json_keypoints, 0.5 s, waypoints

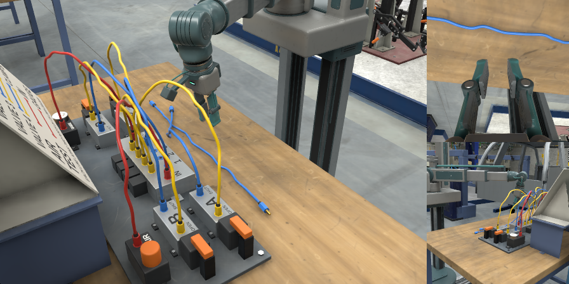R 615 390 135, -18 -3 -98, 22 -98 -1, 25. Camera 1053 1131 633, -43 -71 -55, -85 53 -3
{"arm": {"points": [635.6, 393.8, 252.9, 609.8, 411.8, 134.9, 619.4, 368.3, 134.6]}}

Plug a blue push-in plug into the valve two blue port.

{"arm": {"points": [612.5, 216.9, 225.9, 577.7, 212.2, 109.0, 611.0, 182.5, 108.8]}}
